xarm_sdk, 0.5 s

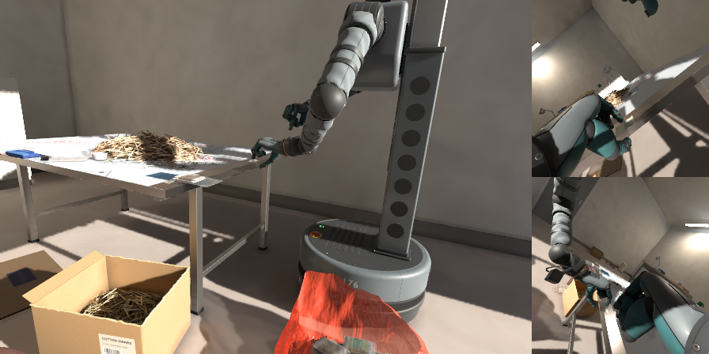R 320 -32 607, 19 52 -83, 29 78 56, 0, tips 21 44 80, 17 48 125, 6 44 74, -10 40 66, -23 39 60. L 388 105 486, 63 -11 -77, -76 14 -63, 19, tips 15 -23 124, 15 -70 125, 6 -43 74, -10 -40 66, -21 -39 60. Camera -65 1007 670, 41 -88 -24, -90 -43 5
right.set_servo_cartesian([320.1, -32.2, 607.0, 146.0, -0.1, 159.8])
right.set_gripper_position(0)
right.move_thumb(20.9, 44.3, 80.2)
right.move_index(17.2, 47.9, 124.5)
right.move_middle(5.9, 43.6, 74.3)
right.move_ring(-10.1, 39.8, 65.9)
right.move_little(-22.6, 39.2, 59.7)
left.set_servo_cartesian([388.1, 104.7, 486.0, -140.6, 0.3, -100.1])
left.set_gripper_position(165)
left.move_thumb(15.0, -23.2, 124.1)
left.move_index(15.3, -70.3, 125.5)
left.move_middle(6.2, -43.4, 74.4)
left.move_ring(-9.8, -40.5, 66.2)
left.move_little(-21.4, -39.1, 59.9)

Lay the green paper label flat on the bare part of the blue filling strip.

right.set_servo_cartesian([320.3, -32.0, 607.1, 146.0, -0.1, 159.8])
right.move_thumb(21.1, 44.4, 80.3)
right.move_index(16.7, 48.3, 124.9)
right.move_middle(5.9, 43.6, 74.2)
right.move_ring(-10.1, 39.8, 65.8)
right.move_little(-22.2, 38.6, 59.9)
left.set_servo_cartesian([401.1, 99.7, 484.2, -139.3, 0.3, -100.1])
left.set_gripper_position(83)
left.move_thumb(15.1, -30.7, 123.6)
left.move_index(15.4, -62.0, 124.0)
left.move_middle(6.3, -43.4, 71.6)
left.move_ring(-9.8, -40.2, 63.8)
left.move_little(-20.6, -39.1, 58.2)
